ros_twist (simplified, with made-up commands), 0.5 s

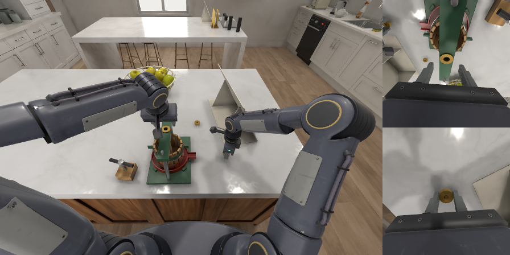R 479 -180 29, 0 0 -100, 96 -29 0, 32. L 463 102 264, 40 1 -92, -2 100 0, 60. Base. Head 0 47. Camera 53 0 682, 68 0 -73, 0 -100 0

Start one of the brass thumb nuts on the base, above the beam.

right_twist: {linear: {x: 0.000, y: 0.000, z: 0.059}, angular: {x: 0.00, y: 0.00, z: 0.00}}
right_gripper: {position: 0.000}
left_twist: {linear: {x: 0.000, y: 0.000, z: 0.000}, angular: {x: 0.00, y: 0.00, z: 0.00}}
left_gripper: {position: 0.060}
cmd_vel: {linear: {x: 0.000, y: 0.000}, angular: {z: 0.000}}
head: {pan: 0.00, tilt: 0.00}
